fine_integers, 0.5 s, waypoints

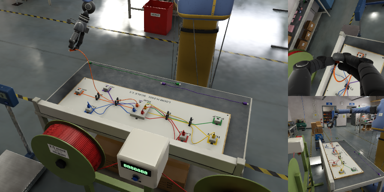R 687 -811 413, 46 -37 -80, -88 -10 -46, 0, tips 0 -14 161, 15 0 157, -15 16 162. Base. Camera 1975 -197 1184, -76 -10 -64, -13 99 0
68689,-81091,41290,-20700,20597,-9549,0,0,-1388,16105,1517,8,15721,-1517,1614,16227,0,0,0

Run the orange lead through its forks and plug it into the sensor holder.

69010,-80682,39825,-20621,20711,-9539,0,0,-559,15670,1517,19,15737,-1517,-53,15230,1,0,-6
